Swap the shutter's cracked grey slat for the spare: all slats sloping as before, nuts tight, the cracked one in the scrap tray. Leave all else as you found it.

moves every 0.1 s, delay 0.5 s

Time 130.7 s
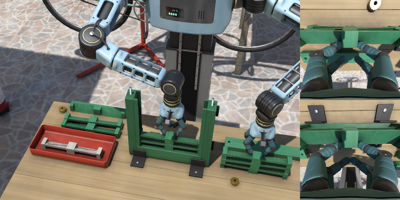C544 R516778500501600497402501521032t518476631i519525631m481509626r481492626e449704533 L593786483500600500402500521027t519522630i519478631m481486629r481514629e645695528

R499443501 L499484502
R499428501r500498501 L499471502
R499418502 L499454502
R499413502 L499440501
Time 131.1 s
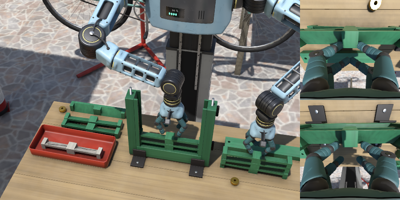C544 R516777500501600497402501521043t518471631i519530631m481525630r481475630e449703533 L593786483500600500402500521025t519521630i519479631m481495625r481505625e645695528

R498411502 L500431501
R495412504 L500426501
R483417508505500500500 L499424501
R467427515509500499500 L499424502
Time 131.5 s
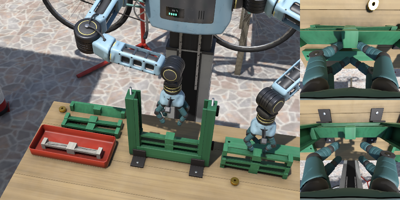C544 R516757500501600497402502521042t518471631i519529631m481528631r481471631e446694532 L593779483500600500402500521025t519521630i519479631m481495626r481505626e646693529

R448446522513499497500 L498424502
R433466528515499496500e452483535 L496424502
R423483532517499496500e448490543 L491425503
R419492534518500496500e449495549 L484426505e490484486
